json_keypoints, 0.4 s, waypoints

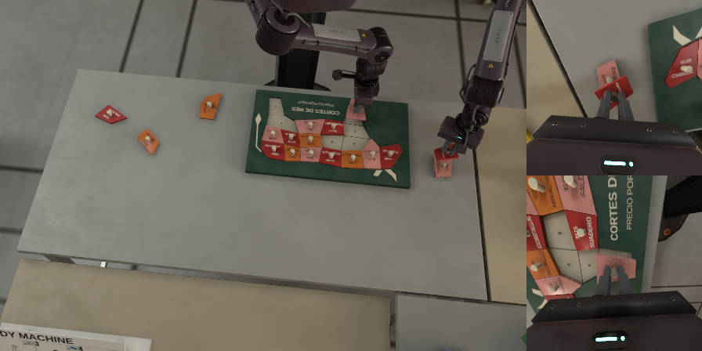R 340 136 65, 0 0 -100, -99 11 0, 12. L 521 383 84, 0 0 -100, -48 -88 0, 12. Base. Camera 1201 -224 1345, -44 3 -90, 6 100 1
{"right": {"points": [340.5, 136.3, 185.3, 356.4, 134.4, 65.3, 324.5, 138.1, 65.4]}, "left": {"points": [520.9, 383.7, 203.8, 513.1, 369.2, 83.9, 528.7, 397.6, 83.8]}, "base": [0.0, 0.0, 0.000]}

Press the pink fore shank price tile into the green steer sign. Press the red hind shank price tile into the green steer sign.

{"right": {"points": [340.7, 133.6, 184.7, 350.7, 132.3, 64.7, 330.5, 134.5, 64.7]}, "left": {"points": [520.9, 381.7, 204.4, 516.0, 372.4, 84.4, 525.8, 390.3, 84.4]}, "base": [0.2, -0.1, 0.000]}
